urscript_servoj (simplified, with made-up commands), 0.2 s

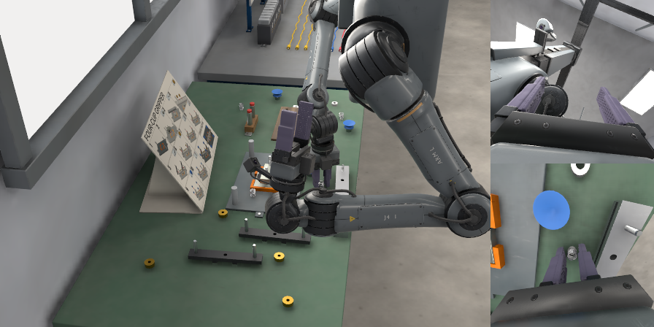R joints 44 52 -117 110 -31 -44 15, 171 -246 19, 0 0 -100, -91 -42 0, 24. L joints -42 8 16 133 6 95 24, 175 293 574, -10 -30 95, 20 93 32, 94. Torso joints 664. Base. Camera 36 1362 1191, 19 -81 -56, -98 -20 -4
right: servoj([0.7708, 0.8998, -2.0422, 1.9195, -0.5368, -0.7708, 0.2677])
right: rq_move(189)
left: servoj([-0.7357, 0.1423, 0.2768, 2.3159, 0.1058, 1.6590, 0.4156])
left: rq_move(0)
set_torso([0.664])
set_base([0.000, 0.000, 0.0000])

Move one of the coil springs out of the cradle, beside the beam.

right: servoj([0.7718, 0.9018, -2.0414, 1.9230, -0.5394, -0.7721, 0.2692])
right: rq_move(173)
